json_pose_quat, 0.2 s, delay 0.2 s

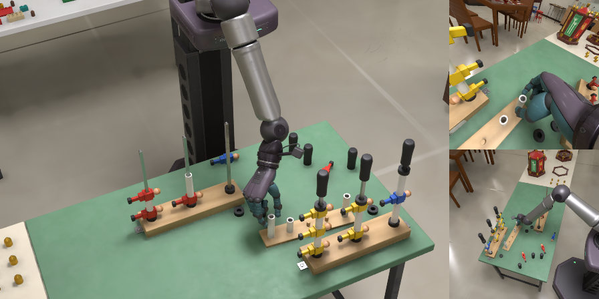R 699 -143 84, 37 13 -92, 34 -94 0, 19, tips 15 23 124, 15 71 125, 6 43 74, -10 40 66, -21 39 59. Base. Camera 1781 -709 1464, -68 28 -68, 41 91 -4
{"arm": {"position": [0.699, -0.143, 0.084], "rotation": [0.034, -0.965, -0.169, -0.196], "gripper": 0.019, "thumb": [0.015, 0.023, 0.124], "index": [0.015, 0.071, 0.125], "middle": [0.006, 0.043, 0.074], "ring": [-0.010, 0.040, 0.066], "little": [-0.021, 0.039, 0.059]}, "base": [0.000, 0.000, 0.000]}

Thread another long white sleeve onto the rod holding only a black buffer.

{"arm": {"position": [0.699, -0.144, 0.057], "rotation": [0.034, -0.965, -0.168, -0.197], "gripper": 0.009, "thumb": [0.015, 0.030, 0.124], "index": [0.015, 0.063, 0.125], "middle": [0.006, 0.043, 0.073], "ring": [-0.010, 0.040, 0.065]}}
